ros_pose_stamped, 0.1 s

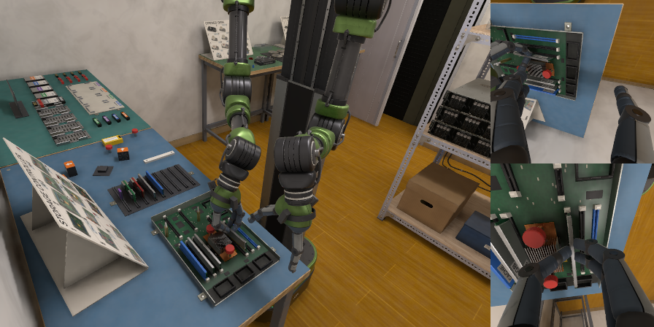R 468 177 48, -6 11 -99, -99 9 7, 0, tips 0 -8 144, 12 8 146, -12 8 146. L 482 343 146, 11 -28 -96, 14 96 -26, 126, tips 0 75 145, 12 -74 146, -12 -74 146. Base. Camera 908 609 702, -62 -55 -57, -70 71 7
right_pose: {position: {x: 0.4680, y: 0.1769, z: 0.0475}, orientation: {x: -0.673, y: 0.737, z: 0.063, w: 0.015}}
right_gripper: {position: 0.0000}
right_thumb: {thumb_x: 0.0000, thumb_y: -0.0083, thumb_z: 0.1441}
right_index: {index_x: 0.0115, index_y: 0.0082, index_z: 0.1460}
right_middle: {middle_x: -0.0115, middle_y: 0.0081, middle_z: 0.1457}
left_pose: {position: {x: 0.4825, y: 0.3433, z: 0.1457}, orientation: {x: 0.062, y: 0.987, z: -0.136, w: 0.062}}
left_gripper: {position: 0.1261}
left_thumb: {thumb_x: 0.0000, thumb_y: 0.0750, thumb_z: 0.1453}
left_index: {index_x: 0.0115, index_y: -0.0739, index_z: 0.1463}
left_middle: {middle_x: -0.0115, middle_y: -0.0739, middle_z: 0.1463}
base: {forward: 0.0000, left: 0.0000, turn_left: 0.000}

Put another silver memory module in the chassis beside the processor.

right_pose: {position: {x: 0.4644, y: 0.1784, z: 0.0398}, orientation: {x: -0.674, y: 0.737, z: 0.045, w: 0.027}}
right_thumb: {thumb_x: 0.0000, thumb_y: 0.0176, thumb_z: 0.1291}
right_index: {index_x: 0.0115, index_y: -0.0158, index_z: 0.1330}
right_middle: {middle_x: -0.0115, middle_y: -0.0149, middle_z: 0.1337}
left_pose: {position: {x: 0.4826, y: 0.3438, z: 0.1456}, orientation: {x: 0.062, y: 0.987, z: -0.136, w: 0.061}}
left_gripper: {position: 0.1256}
left_thumb: {thumb_x: 0.0000, thumb_y: 0.0745, thumb_z: 0.1457}
left_index: {index_x: 0.0115, index_y: -0.0742, index_z: 0.1462}
left_middle: {middle_x: -0.0115, middle_y: -0.0734, middle_z: 0.1468}
